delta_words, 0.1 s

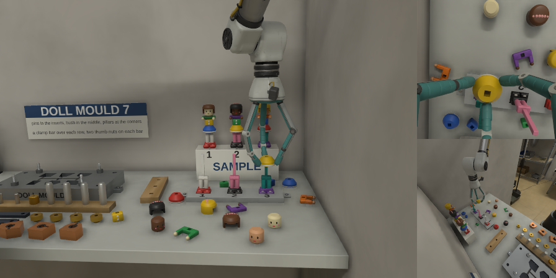R 138 226 833, 1 100 0, -88 0 48, 37, tips 0 -24 199, 23 13 199, -21 12 199. Base. Camera 344, -1 20 98, 100 3 0

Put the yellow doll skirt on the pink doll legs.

R left 55 up 27 away 48 ccw 4 close 15t500506499i492495498m508495498
